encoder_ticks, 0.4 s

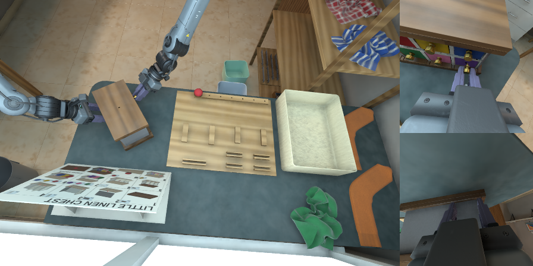R joints -16 21 -22 66 -50 -17 138, 138 -132 46, -9 61 -79, -99 -15 0, 50. L joints 0 30 -82 69 -1 10 4, 111 28 59, 12 -76 -64, -99 -15 0, 14. Torso joints 717. Base. Camera 637 55 796, -32 21 -92, 39 92 7
1863,2286,1794,2802,1480,1854,3613,50,2047,2389,1112,2838,2038,2166,2093,14,717,0,0,2048

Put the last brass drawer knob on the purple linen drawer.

1863,2286,1794,2802,1480,1854,3613,50,2052,2361,1113,2787,2035,2189,2092,0,717,0,0,2048
